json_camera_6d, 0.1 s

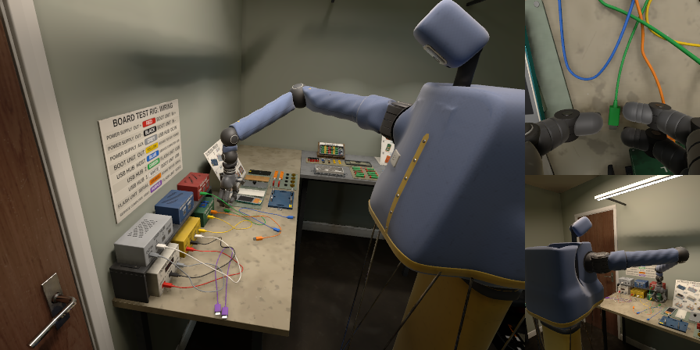R -173 152 1422, -5 92 38, -40 33 -85, 20, tips 0 -22 158, 15 20 160, -15 20 160. Base. Camera 739, 5 -92 -38
{"arm": {"position": [-0.173, 0.152, 1.422], "rotation": [0.916, 0.195, -0.351, -0.398, 0.334, -0.854], "gripper": 0.020, "thumb": [0.000, -0.022, 0.158], "index": [0.015, 0.020, 0.160], "middle": [-0.015, 0.020, 0.160]}, "base": [0.000, 0.000, 0.000]}

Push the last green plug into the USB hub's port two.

{"arm": {"position": [-0.173, 0.156, 1.423], "rotation": [0.913, 0.197, -0.358, -0.406, 0.332, -0.851], "gripper": 0.020, "thumb": [0.000, -0.022, 0.158], "index": [0.015, 0.020, 0.160], "middle": [-0.015, 0.021, 0.160]}, "base": [0.000, 0.000, 0.000]}
